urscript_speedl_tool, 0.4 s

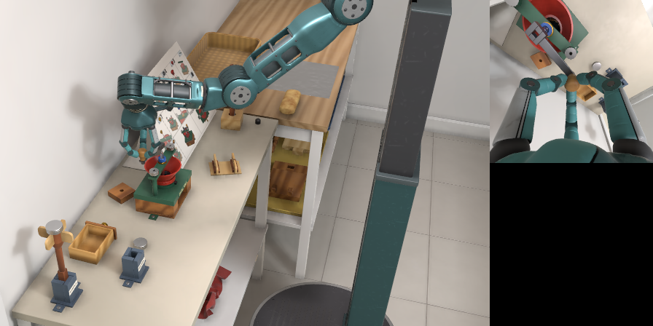R -244 997 1432, 1 100 -1, -2 -1 -100, 17, tips 0 -16 151, 16 9 151, -15 8 151. Base. Camera 1229, 2 58 81, 100 -4 0

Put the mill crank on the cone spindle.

speedl(in_tool([-0.009, -0.009, 0.013, -0.02, 0.01, 0.26]), a=5)
rq_move(191)
set_thumb([0.000, 0.000, 0.000])
set_index([0.000, 0.000, 0.000])
set_middle([0.000, 0.000, 0.000])
set_base([0.000, 0.000, 0.000])
